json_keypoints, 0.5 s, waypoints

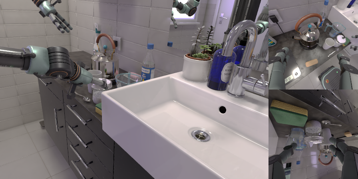R 476 -109 853, 69 44 -58, -54 84 0, 88, tips 0 -53 145, 12 51 147, -12 52 147. L 526 253 1006, 51 -42 -75, -56 -83 8, 126, tips 0 75 145, 12 -74 147, -12 -74 147. Camera 138 -742 1156, 60 69 -41, 77 -63 7
{"right": {"points": [393.4, -162.2, 921.9, 505.0, -154.5, 852.8, 446.8, -63.9, 852.7], "thumb": [0.0, -53.2, 145.2], "index": [11.5, 51.4, 146.6], "middle": [-11.5, 51.8, 146.8]}, "left": {"points": [464.8, 303.2, 1095.9, 485.5, 192.9, 1011.5, 566.6, 313.8, 999.7], "thumb": [0.0, 75.2, 145.4], "index": [11.5, -74.1, 146.5], "middle": [-11.5, -74.1, 146.5]}}

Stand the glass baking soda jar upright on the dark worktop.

{"done": true}
